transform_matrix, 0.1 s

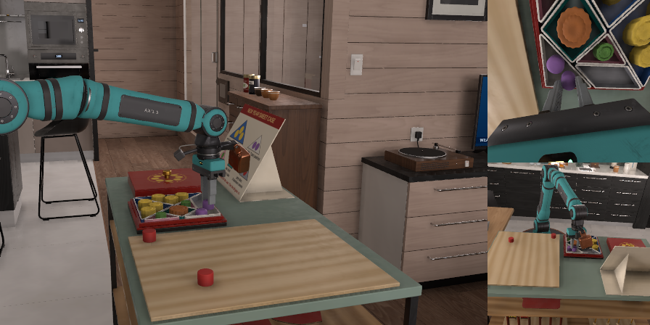R 723 398 67, 0 0 -100, -45 90 0, 26. Camera 666 -1063 512, 10 97 -23, 99 -10 1
matrix: -0.895 -0.446 0.000 0.723 -0.446 0.895 0.000 0.398 0.000 0.000 -1.000 0.067; gripper: 0.026

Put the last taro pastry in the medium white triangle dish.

matrix: -0.895 -0.445 0.000 0.722 -0.445 0.895 0.001 0.398 -0.001 0.001 -1.000 0.051; gripper: 0.041
